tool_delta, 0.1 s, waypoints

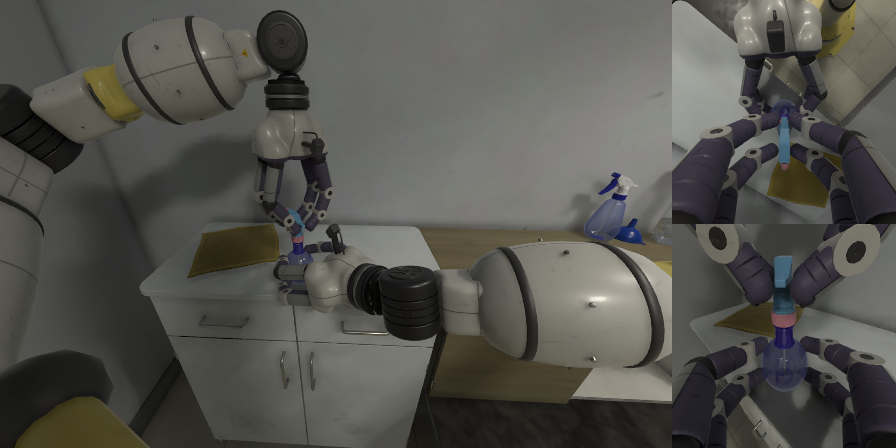R -93 385 517, -60 35 72, 77 0 64, 51, tips 30 -38 234, 29 39 234, -29 45 234, -29 -44 234. L -94 255 523, -1 100 -1, -82 -1 -58, 13, tips 30 19 234, 29 -19 234, -29 -22 234, -29 23 234. Camera 431, 0 45 89, 100 0 0

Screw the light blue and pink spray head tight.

R500500500499500501486t500511497i501483495m501483497r500517496 L500500499500500499519t500510500i500490500m500492500r500506500
